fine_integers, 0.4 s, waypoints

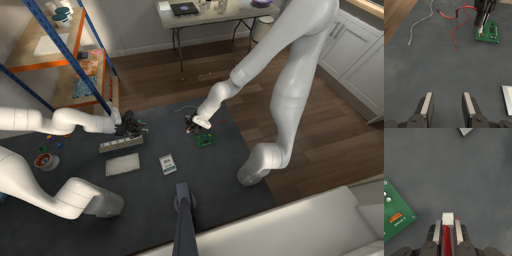R 349 -97 98, 8 43 -90, 43 80 42, 13. L 372 151 146, 19 -72 -67, -96 -27 1, 34. Camera -92 -14 812, 52 -11 -85, -20 -98 0
34934,-9720,9798,-6942,-29644,-7024,1276,37182,15083,14648,19804,-14998,8807,3373

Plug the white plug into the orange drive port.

33310,-12705,8944,-4098,-32099,-4854,0,37182,15083,14655,19810,-15000,8809,3373
